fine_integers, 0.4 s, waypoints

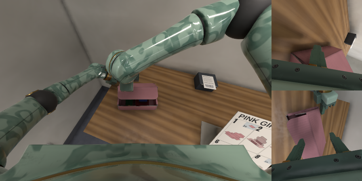R 408 33 1054, 45 -1 -89, 89 -1 45, 70. L 553 79 866, 15 -72 -68, 0 -69 73, 0. Base. Head 0 57. Camera 111 1 1439, 54 0 -84, 0 -100 0
40842,3332,105351,19693,19536,4544,6987,55282,7873,86586,23218,774,1795,0,0,0,0,16,10000

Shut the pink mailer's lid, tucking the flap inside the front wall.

40897,3702,105309,19727,19552,4638,6987,55287,7805,86596,23225,768,1795,0,8,9,2,37,10001
